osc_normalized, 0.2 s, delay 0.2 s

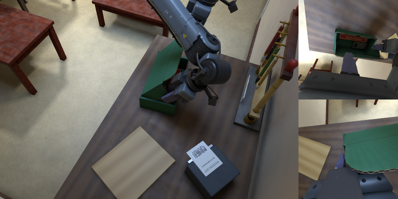R 509 -223 112, -36 -45 -82, -78 62 0, 22. L 374 -93 230, 0 -27 -96, 80 -58 17, 0. Base. Camera 895 -438 760, -51 19 -84, 35 94 0

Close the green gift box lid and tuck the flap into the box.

[0.080, 0.026, 0.110, 0.000, 0.000, 0.000, 0.53, 0.000, 0.000, 0.000, 0.000, 0.000, 0.000, 1.00, 0.000, 0.000, 0.000]
